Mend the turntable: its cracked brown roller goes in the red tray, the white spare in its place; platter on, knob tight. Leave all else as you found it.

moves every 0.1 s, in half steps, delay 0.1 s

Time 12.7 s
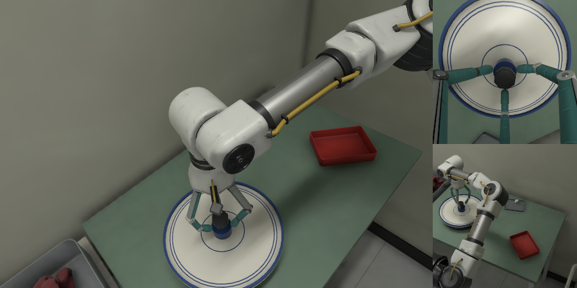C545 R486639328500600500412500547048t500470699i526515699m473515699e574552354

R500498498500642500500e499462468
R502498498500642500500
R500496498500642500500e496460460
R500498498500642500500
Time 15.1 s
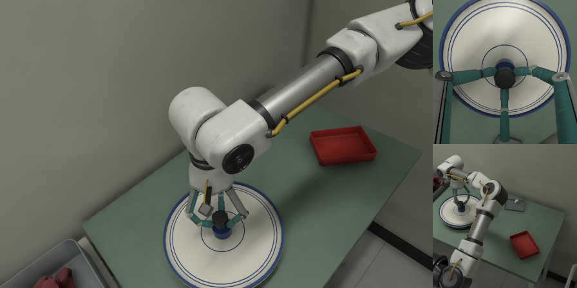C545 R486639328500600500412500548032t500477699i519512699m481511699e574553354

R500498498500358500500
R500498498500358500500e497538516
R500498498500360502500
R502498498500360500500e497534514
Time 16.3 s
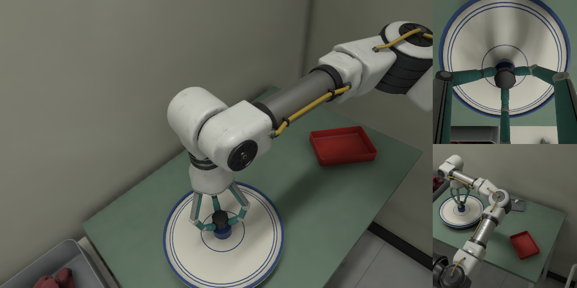C545 R486639328500600500534500406032t500478699i519512699m481511699e572569361

R500498498502360500500e496526504
R500498498502360500500m516494495
R502498498500360500500e494524502
R502498498500370500500
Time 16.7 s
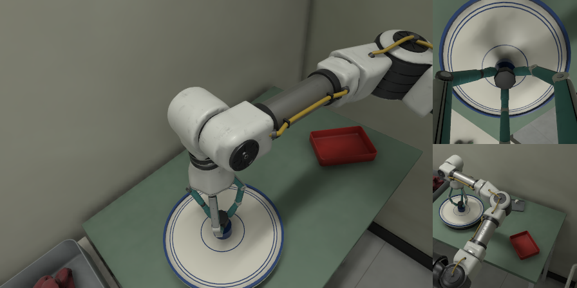C545 R486638328500600500591500459032t500478699i519512699m480511699e572573362

R500498498500388500500e498516502
R500498498500424500500
R500498498
hold
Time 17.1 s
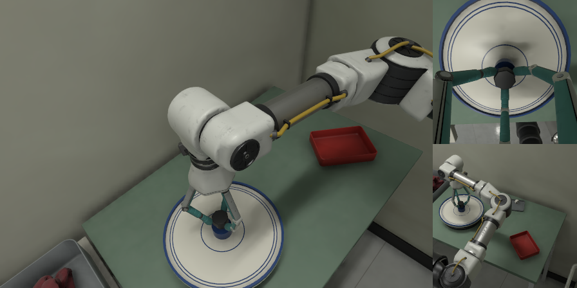C545 R486638328500600500597500523032t500477699i519511699m481511699e571576362

hold
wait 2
R500498498500498500500t500506499i493495498m508497498
Rt500499500i500500501m500500501
R500498498500500500500i501500500m499500500
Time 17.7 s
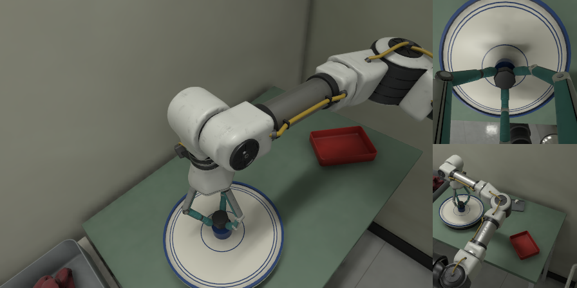C545 R486638328500600500596500529032t500477699i520511699m480511699e571576362

R502498498502510500500t500498500i501500500m499501500
R500500498502538500500t500498500i502501499m499501499
R500498498502570500500t500498500i503501500m498502500
R500498496500600500500t500495500i505503500m496503500e500486496
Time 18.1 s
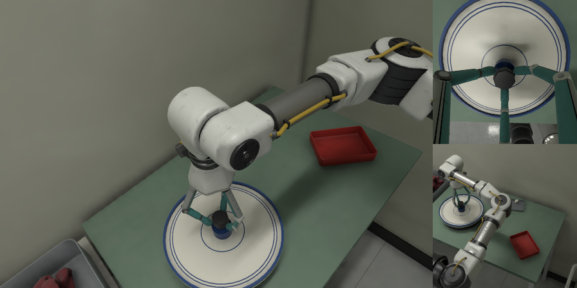C545 R486638329500600500597500524037t500474699i521512699m478512700e571576362

R500498496500622500500t500496500m496502500
R500498496500634500500
R502498496500640500500e506480498
R500498498500642500500
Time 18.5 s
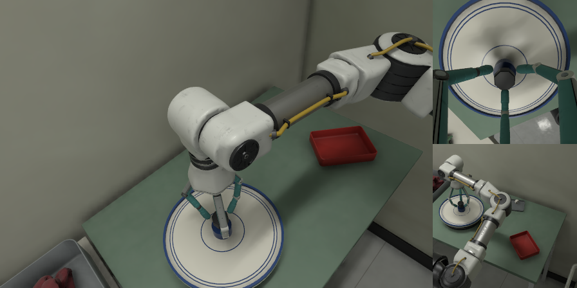C545 R486639328500600500592500462047t500470699i526515699m474515699e572573362

R500498498500642500500e502476494
R500498496500642500500
R500498496500642500500e502474492
R502498496500642500500
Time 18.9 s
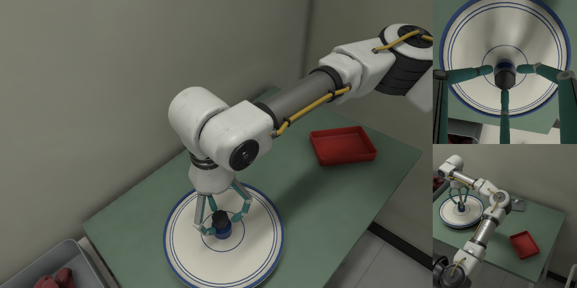C545 R486639329500600500536500407047t500470699i526515699m474515699e572569361

R500498496500642500500e500472488
R500498498500642498500
R500498498500642498500e500472488
R500498498500642500500
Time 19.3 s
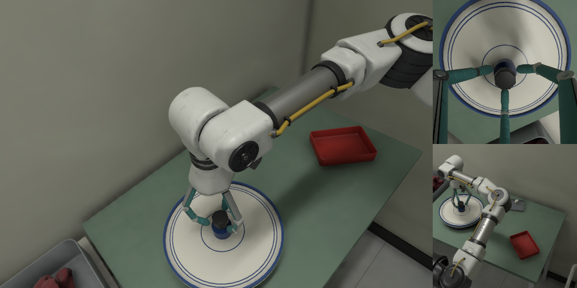C545 R486639328500600500457500409047t500470699i526515699m474515699e573564360

R502498498500642500500e506468488
R500498498500642500500
R500498496500642500500e499468482
R500498498500642500500
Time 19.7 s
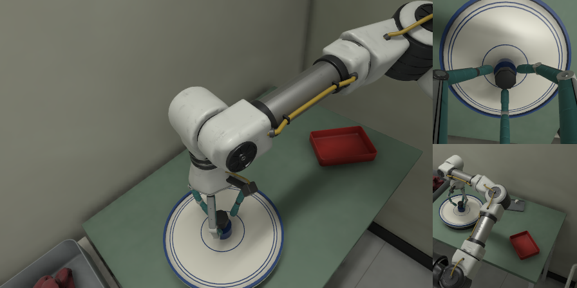C545 R486639328500600500405500468047t500470699i526515699m474515699e574559357

R500498496500642500500e501464478
R502496496500642500500
R500496496500642500500e497462472
R500498498500642500500
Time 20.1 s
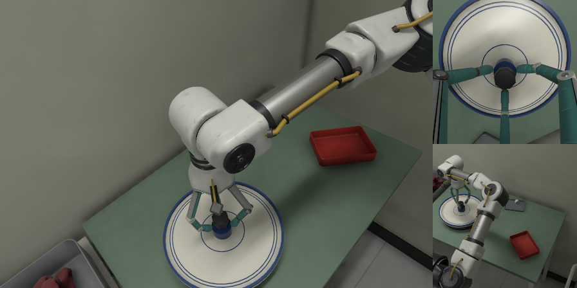C545 R486639328500600500412500547047t500470699i526515699m474515699e574553354

R500498498500642500500e501462470
R500498498500642500500
R500498496500642500500e496460460
R500496498500642500500
